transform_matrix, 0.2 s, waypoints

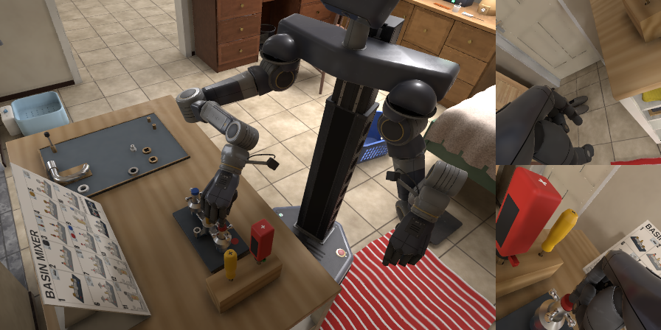R 556 -35 975, 23 8 -97, 93 26 24, 0, tips 21 44 80, 17 48 125, 6 44 74, -10 40 67, -23 39 60. L 344 350 956, 0 0 -100, -100 0 0, 18, tips 15 -24 125, 15 -69 125, 6 -44 74, -10 -40 66, -22 -39 59. Base. Camera 937 320 1693, -58 -43 -70, -62 78 4
right matrix: -0.270 0.935 0.231 0.556 0.963 0.259 0.075 -0.035 0.010 0.243 -0.970 0.975; gripper: 0.000; thumb: 0.021 0.044 0.080; index: 0.017 0.048 0.125; middle: 0.006 0.044 0.074; ring: -0.010 0.040 0.067; little: -0.023 0.039 0.060
left matrix: 0.001 -1.000 0.004 0.344 -1.000 -0.001 -0.001 0.350 0.001 -0.004 -1.000 0.956; gripper: 0.018; thumb: 0.015 -0.024 0.125; index: 0.015 -0.069 0.125; middle: 0.006 -0.044 0.074; ring: -0.010 -0.040 0.066; little: -0.022 -0.039 0.059
base: 0.000 0.000 0.000

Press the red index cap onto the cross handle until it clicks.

right matrix: -0.268 0.939 0.215 0.557 0.963 0.260 0.064 -0.035 0.004 0.224 -0.975 0.982; index: 0.017 0.048 0.124; middle: 0.006 0.043 0.074; little: -0.022 0.039 0.061
left matrix: 0.001 -1.000 0.003 0.347 -1.000 -0.001 0.000 0.350 0.000 -0.003 -1.000 0.955; gripper: 0.017; middle: 0.006 -0.043 0.074; little: -0.021 -0.039 0.060
